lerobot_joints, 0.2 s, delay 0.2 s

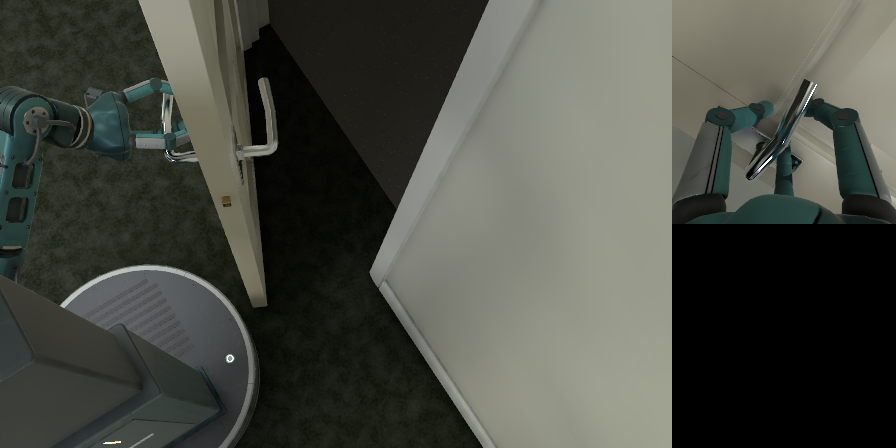R joints 47 -14 129 -29 -95 50, 161 -344 1018, -26 -93 -27, -6 -26 96, 33, tips 0 -23 153, 21 12 153, -23 14 153. Torso joints 774. Camera -313 -243 2053, 20 -18 -96, -54 -84 5
{"j1.pos": 47.1, "j2.pos": -14.2, "j3.pos": 129.3, "j4.pos": -29.4, "j5.pos": -94.9, "j6.pos": 50.5, "grip.pos": 22, "thumb_x.pos": 0.0, "thumb_y.pos": -23.4, "thumb_z.pos": 152.5, "index_x.pos": 20.8, "index_y.pos": 12.0, "index_z.pos": 152.7, "middle_x.pos": -23.4, "middle_y.pos": 13.5, "middle_z.pos": 153.1, "t1.pos": 773.5}

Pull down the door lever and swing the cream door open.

{"j1.pos": 45.0, "j2.pos": -14.5, "j3.pos": 131.4, "j4.pos": -30.3, "j5.pos": -97.6, "j6.pos": 51.2, "grip.pos": 30, "thumb_x.pos": 0.0, "thumb_y.pos": -32.0, "thumb_z.pos": 152.5, "index_x.pos": 28.0, "index_y.pos": 15.8, "index_z.pos": 152.7, "middle_x.pos": -27.9, "middle_y.pos": 15.9, "middle_z.pos": 152.6, "t1.pos": 773.6}
